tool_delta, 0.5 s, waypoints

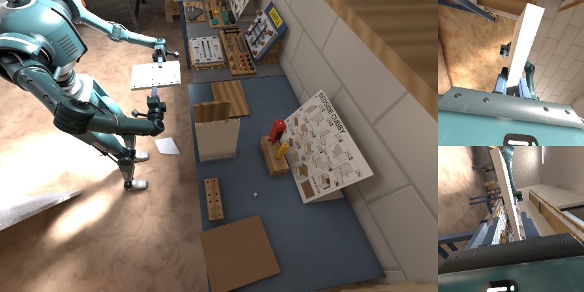R -293 682 722, -15 2 99, -1 -100 2, 42. L -299 685 914, 15 -1 -99, -1 -100 1, 16. Base. Camera 1712, 1 85 53, 100 -1 0

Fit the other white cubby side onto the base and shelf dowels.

R500500500500500499500 L499500500499500500485 B500468500
